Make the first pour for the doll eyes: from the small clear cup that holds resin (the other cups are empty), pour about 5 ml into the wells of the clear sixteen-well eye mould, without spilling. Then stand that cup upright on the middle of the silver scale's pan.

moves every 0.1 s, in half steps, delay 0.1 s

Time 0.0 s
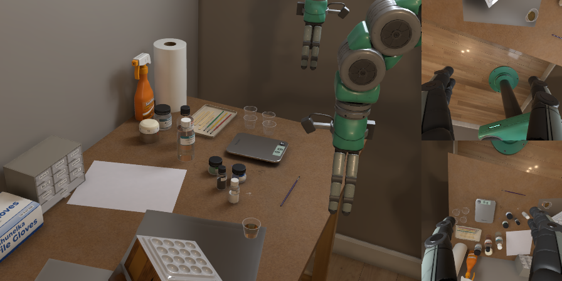C530 R567627584500600500480500402126t500425646i512574647m488574647e626543568 L561642456500600500520500598126t500575645i512426647m488426647e622558447

hold
R496508488500498502500t500506500i500494500m500494500
R492518470500496504500t500512500i500489500m500489500
R484530450500494506500i500489500m500489500
R478540432500492508500t500510499i500490499m500490499
R476548420500490510500t500507500i500489500m500489500
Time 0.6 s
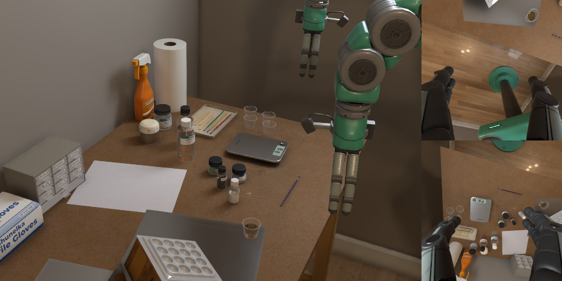C530 R564633574496600500485500401107t500437646i512561647m488561647e625544563 L561642456500600500520500598126t500575645i512426647m488426647e622558447

R474550420500490512500t500506500i500489500m500489500
R474552416498490512500t500505500i500488500m500488500
R472552416498490512500t500506500i500489500m500489500
R472552418500490512500t500507500i500489500m500489500
R474554418500490512500t500508500i500495500m500495500
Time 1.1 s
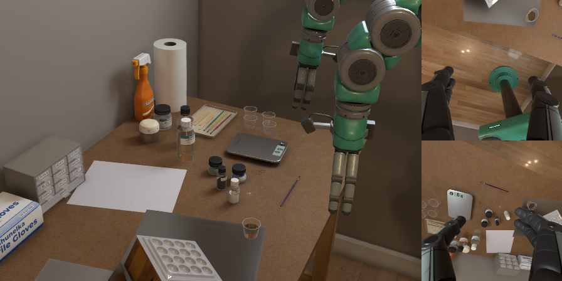C530 R556648553487599500494499400082t500446646i512545647m488545647e621548551 L561642456500600500520500598126t500575645i512426647m488426647e622558447

R472554420498490514500t500509500i500496500m500496500
R472556420498490514500t500509500
R470558422498490512500t500501500i500495500m500495500
R470558422498490512500t500512499i500486498m500486498
R470562422500490512500t500501500i500499500m500499500
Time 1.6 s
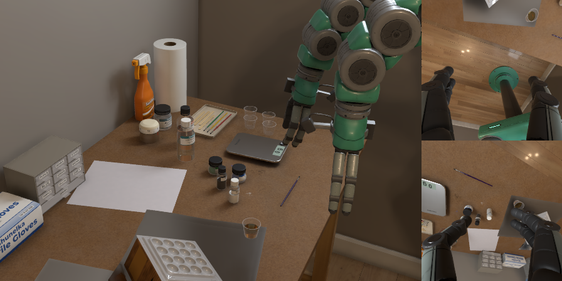C530 R549661534478597498502498400068t500455646i512540647m488540647e616554541 L561642456500600500520500598126t500575645i512426647m488426647e622558447

R470566426500488512500t500508499i500497499m500497499
R468568430498488512500t500498500i500507501m500507501
R466568432498490514500
R464570438498490514500
R466574446500490512500i500502500m500502500
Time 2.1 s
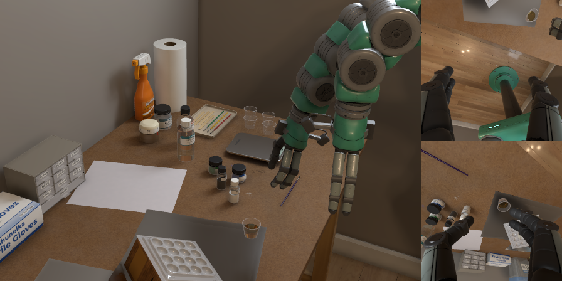C530 R539681513467594495512499401064t500459645i512540647m488540647e603568525 L561642456500600500520500598126t500575645i512426647m488426647e622558447

R468568458500492512500t500499500
R474558474498492510500
R486538490
R492516496
R498502500500500502500
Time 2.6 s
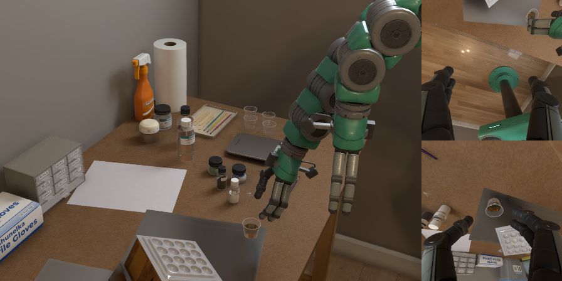C530 R534693507462592493518500402065t500458645i512541647m488541647e596578520 L561642456500600500520500598126t500575645i512426647m488426647e622558447

hold
hold
hold
R496514496t500503500i500497500m500497500
R492526492500498500500i500498500m500498500
R490538490t500506500i500496500m500496500
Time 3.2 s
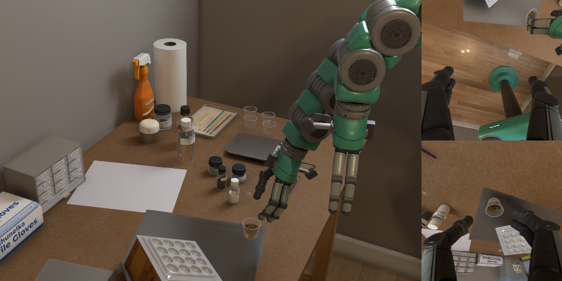C530 R533695506462592493518500402064t500459645i512540647m488540647e595580520 L561642456500600500520500598126t500575645i512426647m488426647e622558447

R486544492t500501500i500499500m500499500
R484544492t500504500i500496500m500496500
R484538494500498502500t500499500i500499500m500499500
R486528496
R490522498t500499500
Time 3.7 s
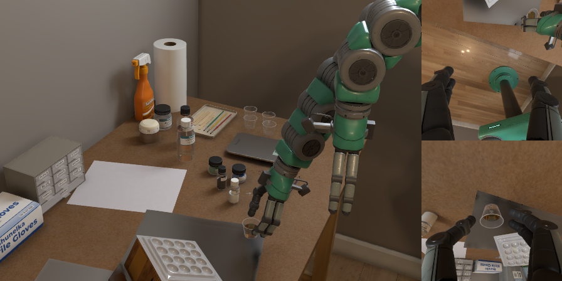C530 R529705505462592493519500402057t500463646i512537647m488537647e589588518 L561642456500600500520500598126t500575645i512426647m488426647e622558447

R494512500
R498504500
Rt500503500i500497500m500497500
Rt500508500i500491500m500491500
Rt500512500i500488500m500488500
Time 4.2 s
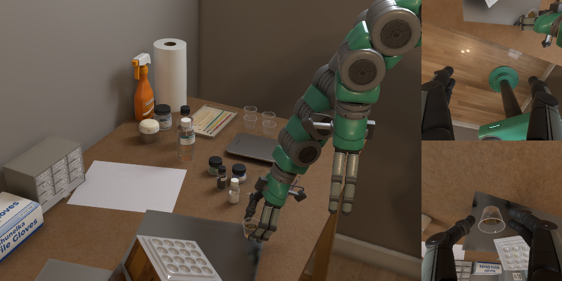C530 R528707504462592492519500402056t500463646i512536647m488536647e588590517 L561642456500600500520500598126t500575645i512426647m488426647e622558447

Rt500512500i500488500m500488500
Rt500502500i500498500m500498500
Rt500505499i500496499m500496499
Ri500497499m500495499
Rt500507499i500495499m500494499
